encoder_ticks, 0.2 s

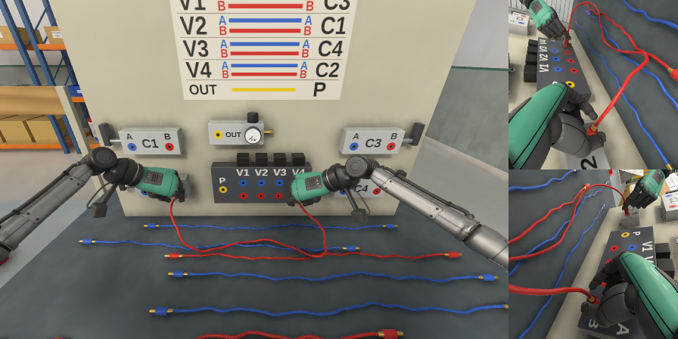R joints 71 39 -60 77 89 -54 -77, 655 -132 117, 57 1 -82, -1 100 0, 11, tips 14 29 125, 15 65 126, 7 43 69, -10 41 64, -22 39 57. L joints 62 42 -40 73 87 -66 -89, 656 238 131, 57 1 -82, 0 100 1, 11, tips 15 -29 124, 15 -65 125, 7 -44 71, -10 -41 63, -21 -39 58. Torso joints 269. Base. Head 0 22. Camera 138 0 502, 89 0 -46, 0 -100 0
2854,2489,1365,2922,3059,1438,1177,11,14,29,125,15,65,126,7,43,69,-10,41,64,-22,39,57,2754,2524,1595,2876,3042,1293,1038,11,15,-29,124,15,-65,125,7,-44,71,-10,-41,63,-21,-39,58,269,0,0,2048,2049,2298

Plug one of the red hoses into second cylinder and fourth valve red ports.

2854,2489,1365,2924,3058,1438,1178,10,15,29,125,14,65,125,7,43,71,-10,41,65,-22,39,59,2755,2522,1596,2872,3045,1290,1038,10,16,-28,124,15,-65,125,7,-44,73,-10,-41,65,-21,-39,59,269,0,0,2048,2050,2298
